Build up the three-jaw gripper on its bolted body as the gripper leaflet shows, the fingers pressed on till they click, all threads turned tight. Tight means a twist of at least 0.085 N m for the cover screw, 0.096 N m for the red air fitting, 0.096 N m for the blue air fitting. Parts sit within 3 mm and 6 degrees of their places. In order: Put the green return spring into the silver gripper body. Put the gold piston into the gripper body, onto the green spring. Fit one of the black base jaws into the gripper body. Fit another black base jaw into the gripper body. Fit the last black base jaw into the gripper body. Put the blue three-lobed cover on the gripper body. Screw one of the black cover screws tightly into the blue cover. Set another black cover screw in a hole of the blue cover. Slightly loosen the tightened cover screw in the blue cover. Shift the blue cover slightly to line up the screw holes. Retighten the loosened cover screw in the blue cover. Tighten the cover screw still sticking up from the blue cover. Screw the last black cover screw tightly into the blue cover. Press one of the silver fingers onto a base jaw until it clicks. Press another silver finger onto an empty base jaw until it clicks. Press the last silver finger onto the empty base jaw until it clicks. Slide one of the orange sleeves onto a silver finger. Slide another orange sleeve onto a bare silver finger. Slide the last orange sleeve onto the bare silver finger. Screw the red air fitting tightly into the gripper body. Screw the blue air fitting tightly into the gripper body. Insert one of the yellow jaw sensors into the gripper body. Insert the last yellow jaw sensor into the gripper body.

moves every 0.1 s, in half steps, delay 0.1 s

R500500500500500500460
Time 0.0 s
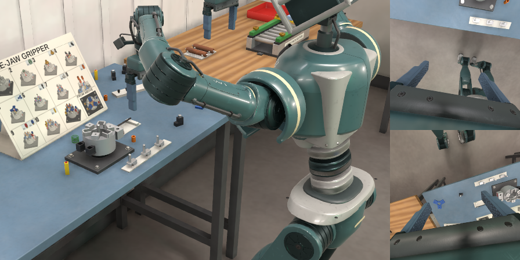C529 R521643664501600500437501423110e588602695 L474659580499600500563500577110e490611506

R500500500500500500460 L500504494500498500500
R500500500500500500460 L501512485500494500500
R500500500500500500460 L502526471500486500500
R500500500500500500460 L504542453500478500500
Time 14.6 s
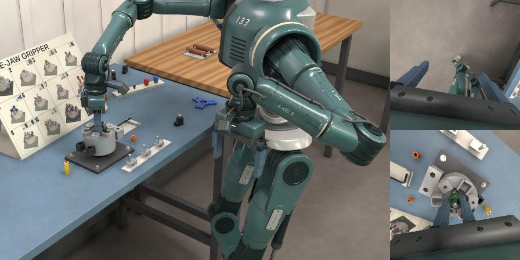C529 R431712632499600500519500402023e457630697 L528677534501600500425500566110e596654525

R500512500
R500512500
R500512500
R500510500
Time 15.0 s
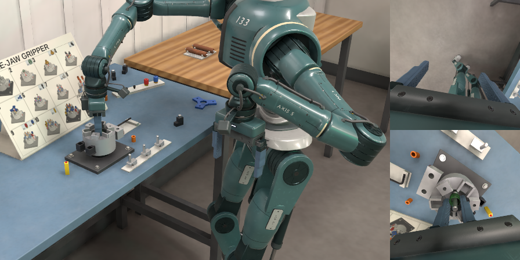C529 R431715632499600500519500402023e457631697 L528677534501600500425500566110e596654525

R500510500
R500510500
R500508500
R500504500
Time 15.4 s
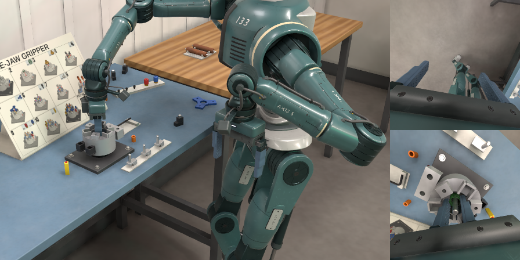C529 R431717632499600500518500402023e457633697 L528677534501600500425500566110e596654525

hold
hold
R500502500500498500510
R500502500500498500504
R501496498
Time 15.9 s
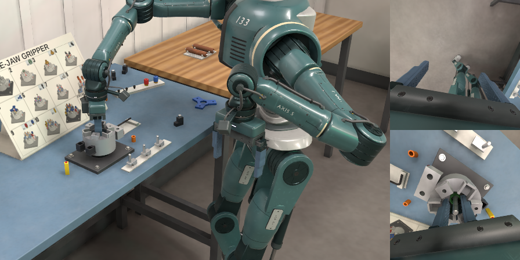C529 R431717632499600500519500402026e457633697 L528677534501600500425500566110e596654525

R500488500
R500466500
R500442500
R499420502501502498500e502452511
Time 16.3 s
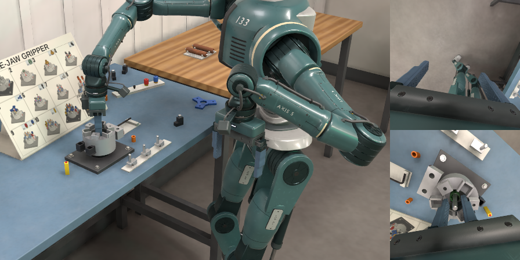C529 R431712632499600500519500402027e457631697 L528677534501600500425500566110e596654525

R499402504501504498500e504442512
R495404526501520498500
R492426567500546494500
R484456600499568489500
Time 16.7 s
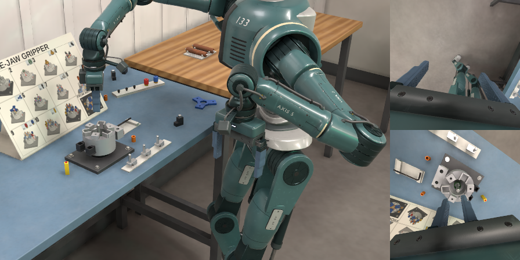C529 R430692636500600501508501400027e458620702 L528677533500600500425500566110e596654525

R482482614498580489500
R481498616496584488500e521494598
R481500616496586488500
R481500616493586489500
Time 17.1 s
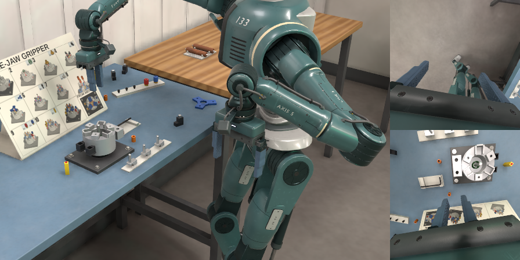C529 R426688664508599494443500418027e463616728 L528677534501600500425500566110e596654525

R478500617493586491500
R476500619492584493500
R476502617491584495500e553506584
R477500615491584497500e556506577
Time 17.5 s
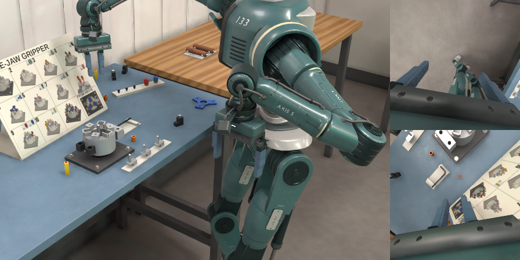C529 R421688686507598484408500462027e470618743 L528677534501600500425500566110e596654525

R475500614490584499500e558512571
R474500618489584501500e560516565
R472500617489584502500e559516556
R470500619490586505500
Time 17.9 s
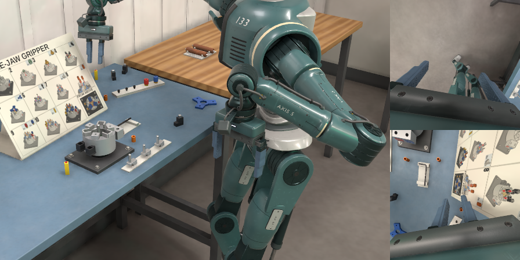C529 R416688712494597475403500525027e483621759 L528677534501600500425500566110e596654525

R469500620492586506500
R461500620492586506500
R447500615493586508500
R435508609495586509500
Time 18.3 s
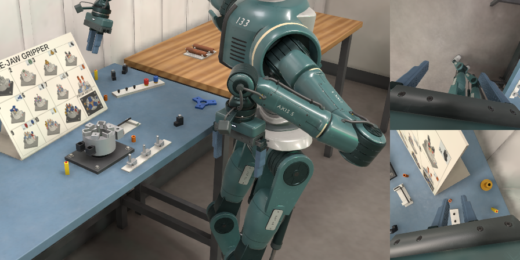C529 R406688741471594480445501583027e495625768 L528677534500600500425500566110e596654525

R427522600497582509500
R438548574499564508500
R463582540502536507500
R482596515503514503500
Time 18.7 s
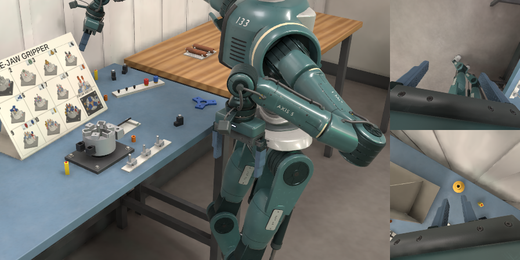C529 R394696757461592494487501599027e490626765 L528677534501600500425500566110e596654525

R492588504502504501500
R499564497
R501542498
R501522498
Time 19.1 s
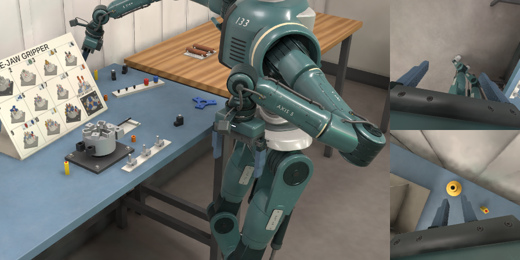C529 R393713758460592496491500600027e485632762 L528677534501600500425500566110e596654525

R501510498
hold
hold
hold
R500500500500500500509
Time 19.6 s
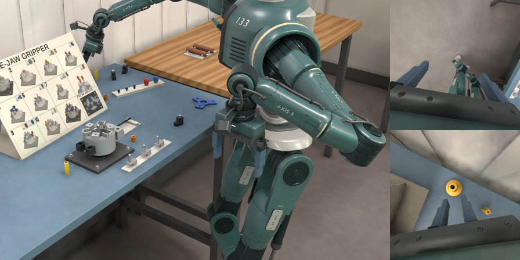C529 R393715757460591496491500600027e484633761 L528677534501600500425500566110e596654525

hold
hold
hold
R496504501
R488512498
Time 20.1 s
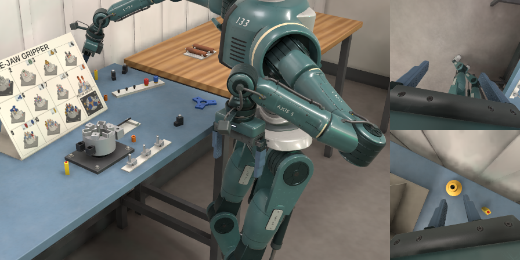C529 R393715757460591496491500600036e484633761 L528677534501600500425500566110e596654525

R474526495
R462544493
R463548491
R477538494
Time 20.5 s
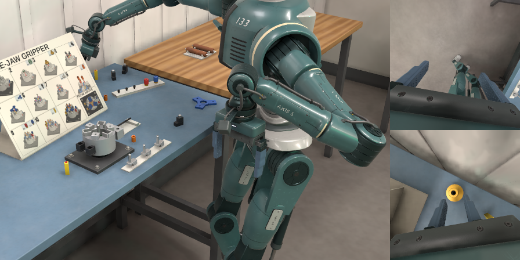C529 R388720757460592496491500600036e478638755 L528677534501600500425500566110e596654525

R488520498
R496508501
hold
hold
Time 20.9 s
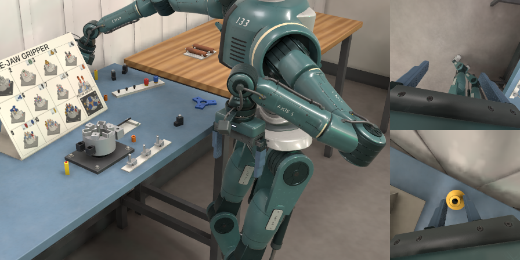C529 R385726756460592496490500600036e474643750 L528677534501600500425500566110e596654525

R500500500500500500483
hold
hold
hold
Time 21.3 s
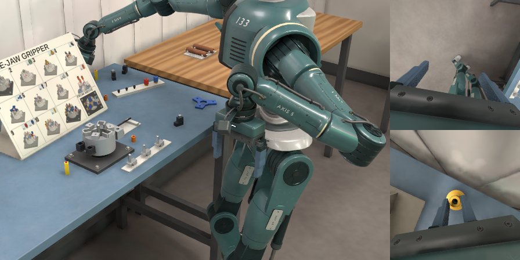C529 R384726756460591496491500600024e474643750 L528677534501600500425500566110e596654525

hold
hold
R500490500
R502476501
R500450500
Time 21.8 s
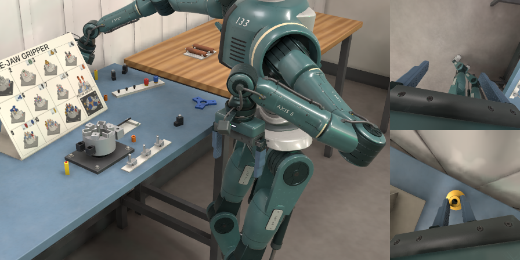C529 R385725756460592496490500600023e474643750 L528677534501600500425500566110e596654525

R500428500
R501404498
R509392499
R533394497
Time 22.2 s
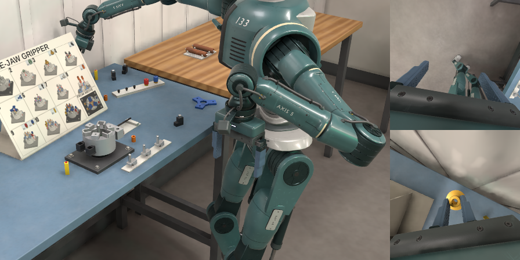C529 R385705756460592496490500600023e479631757 L528677534501600500425500566110e596654525

R564412493500498500500
R592442485
R610474477498498499500
R604492451498496499500
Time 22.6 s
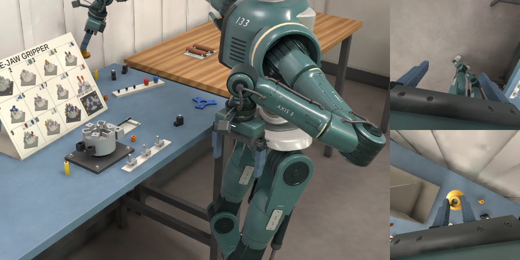C529 R400692754460591497490499599023e493626767 L528677534501600500425500566110e596654525

R586496422
R559496396500496500500
R536496383
R522496376
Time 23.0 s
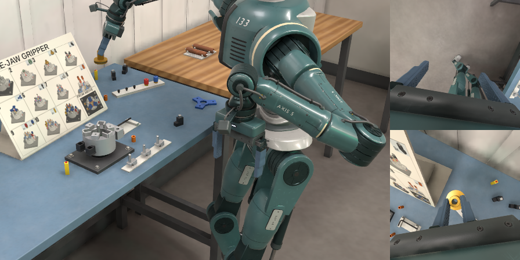C529 R417691733459591495487499599023e504630774 L528677534501600500425500566110e596654525

R516494374500496500500
R515496376e438470464
R515494378e432466453
R515494376500498500500e427470443
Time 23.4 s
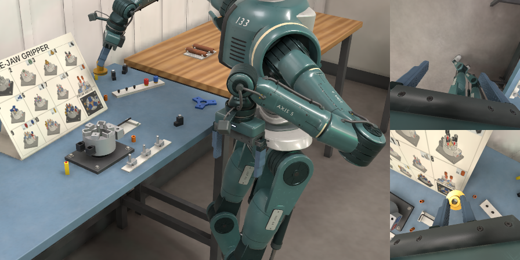C529 R420690709460591495486499599023e494626768 L528677534501600500425500566110e596654525

R517496379e427474435
R517494377498496499500e430474427
R517492379
R517494379500498500500
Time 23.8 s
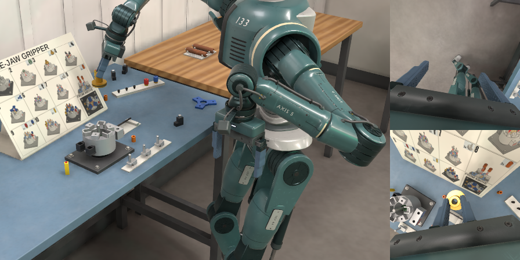C529 R424689682460591494484499599023e478619754 L528677534501600500425500566110e596654525

R515494378500498500500
R515494376500496500500e447488395
R517494379e457486392
R515496383500498500500e466492395
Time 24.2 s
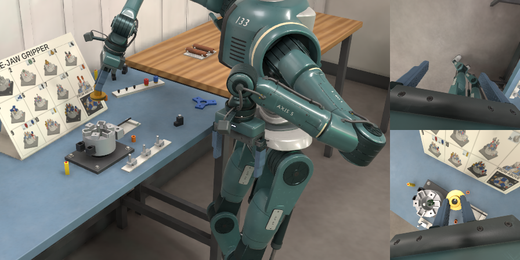C529 R427688656460592494482498598023e465617733 L528677534501600500425500566110e596654525

R515500391500498500500e476498399
R510510415
R508522439
R503526472
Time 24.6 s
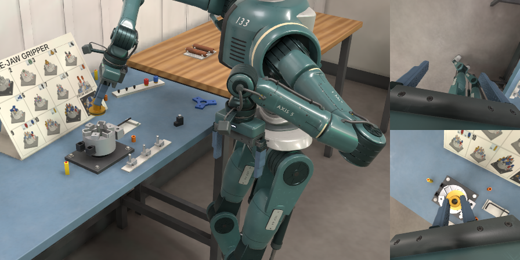C529 R430690634461592494481498598023e459616711 L528677534501600500425500566110e596654525

R501522492
R499512502500498500500
hold
hold
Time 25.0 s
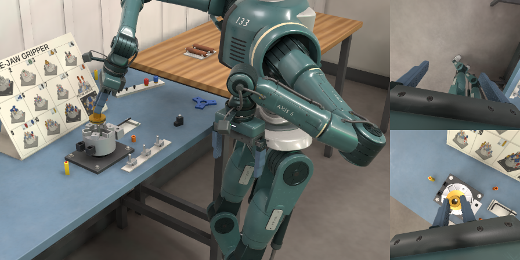C529 R430694632461592494480498598023e458619707 L528677534501600500425500566110e596654525

R502500501
hold
R502504501499500502500
R502506501497500501500
R502510501
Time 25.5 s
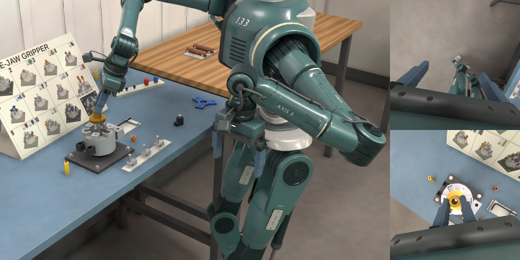C529 R431695632460591493480499598023e458620707 L528677534501600500425500566110e596654525

R500510500
R501510498
R503508499
R503508499
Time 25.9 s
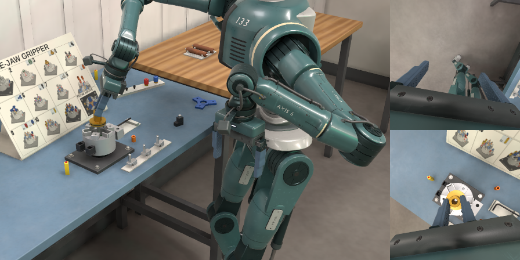C529 R431698632460592493480499598023e458621707 L528677534501600500425500566110e596654525

R503510499
R500510500
R500508500
R500508500
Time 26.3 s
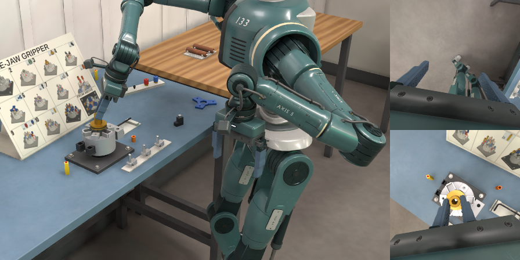C529 R431700632460591493480499598023e458622707 L528677534501600500425500566110e596654525

R500508500
R500508500
R500508500
R502508501
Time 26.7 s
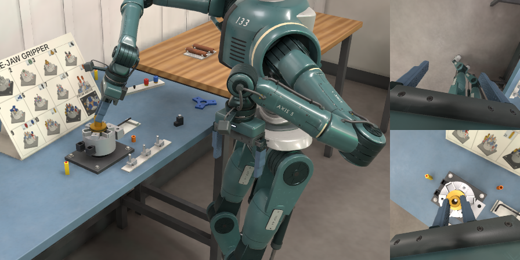C529 R431702632460591493480499598023e458624706 L528677534501600500425500566110e596654525

R502510501
R500510500
R500510500
R500508500
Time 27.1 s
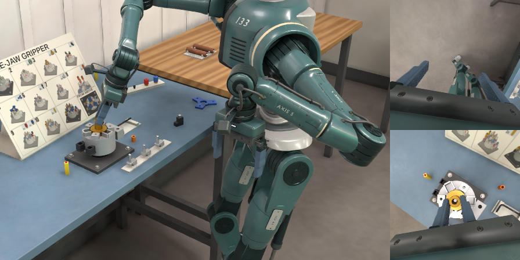C529 R431704632460591493480499598023e458625706 L528677534501600500425500566110e596654525

R500508500
R500510500
R502510501
R502510501
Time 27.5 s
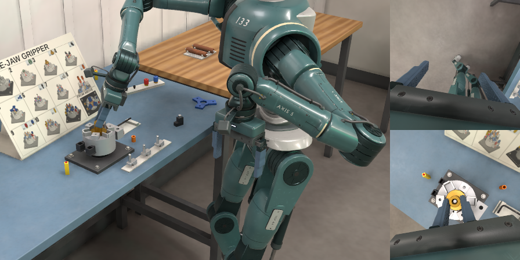C529 R431707632460591493480500598023e457627706 L528677534501600500425500566110e596654525

R500508500
R500506500
hold
hold
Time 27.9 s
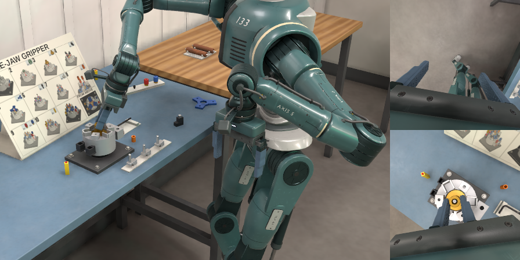C529 R431708632460591492480500598023e457628705 L528677534500600500425500566110e596654525

R500500500
hold
hold
hold
R500498500
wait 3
R500500500500500500510
R500500500500500500506
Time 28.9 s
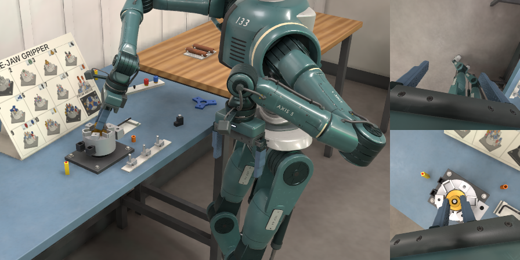C529 R431708632460591493480499598023e457628705 L528677534501600500425500566110e596654525

hold
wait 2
R504494501
R508484503
R508462507
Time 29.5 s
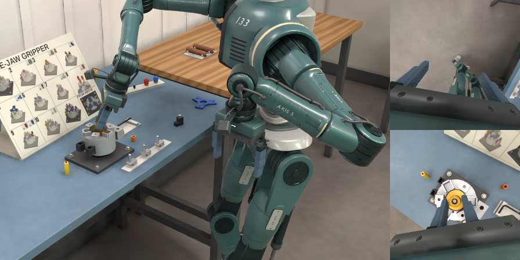C529 R431707632460591493480499598029e457627706 L528677534501600500425500566110e596654525

R506448519501494498500
R500456555501482496500
R495476594503472492500
R493492612503466491500e533486619
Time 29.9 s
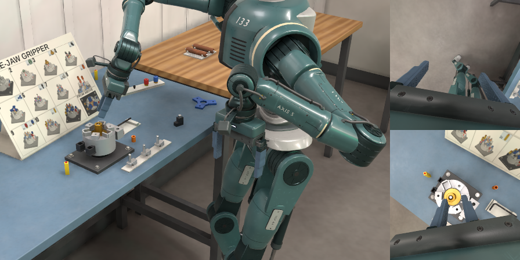C529 R432698641463592490472499596029e460622721 L528677533501600500425500566110e596654525

R491500618503464491500e544492619
R493502618505462491500e552502613
R493502618505462491500e558508603
R492502620507462492500e560512591
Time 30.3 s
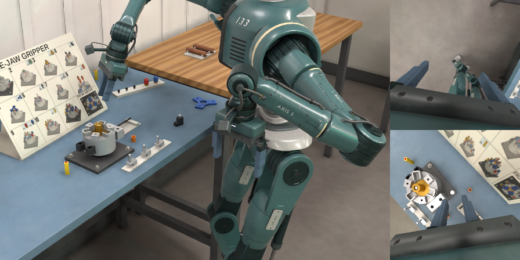C529 R430698666473595483446499584029e471621746 L528677534501600500425500566110e596655525

R492502622507462492500e563510581
R492502622506462494500
R492500620508462494500
R492500622510462495500
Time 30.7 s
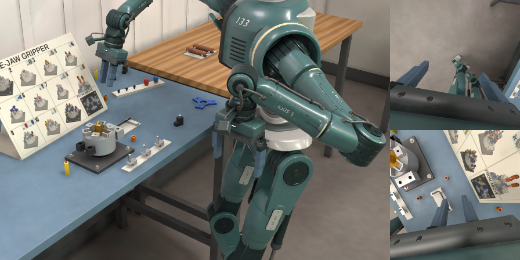C529 R429698693483597481425500566029e485625761 L528677534501600500425500566110e596655525

R490502619510462495500
R492502622508462494500
R492502622510462495500
R492504622510462495500e524502515
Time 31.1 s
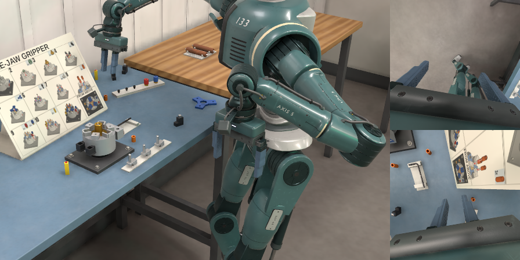C529 R427698716491598483411500546029e493627767 L528677534501600500425500566110e596655525

R492506622510462497500
R490512621511464498500
R490520621511464498500
R488528619511462499500
